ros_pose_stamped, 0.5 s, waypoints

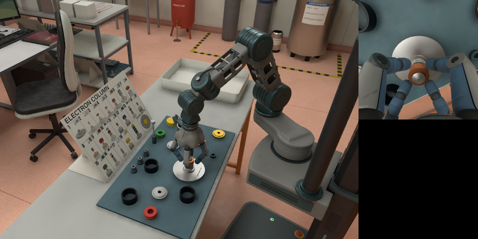R 364 260 83, 0 0 -100, -90 -43 0, 43, tips 0 -31 157, 31 0 157, 0 31 157, -31 0 158. Camera -106 949 890, 48 -64 -59, -80 -60 0
pose: {position: {x: 0.3642, y: 0.2600, z: 0.0828}, orientation: {x: -0.845, y: 0.534, z: 0.001, w: 0.000}}
gripper: {position: 0.0429}
thumb: {thumb_x: 0.0000, thumb_y: -0.0308, thumb_z: 0.1573}
index: {index_x: 0.0312, index_y: 0.0000, index_z: 0.1571}
middle: {middle_x: 0.0000, middle_y: 0.0311, middle_z: 0.1575}
ring: {ring_x: -0.0306, ring_y: 0.0000, ring_z: 0.1577}

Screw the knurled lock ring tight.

pose: {position: {x: 0.3638, y: 0.2594, z: 0.0830}, orientation: {x: -0.844, y: 0.537, z: 0.001, w: 0.001}}
gripper: {position: 0.0188}
thumb: {thumb_x: 0.0000, thumb_y: -0.0249, thumb_z: 0.1575}
index: {index_x: 0.0242, index_y: 0.0000, index_z: 0.1572}
middle: {middle_x: 0.0000, middle_y: 0.0247, middle_z: 0.1576}
ring: {ring_x: -0.0260, ring_y: 0.0000, ring_z: 0.1578}
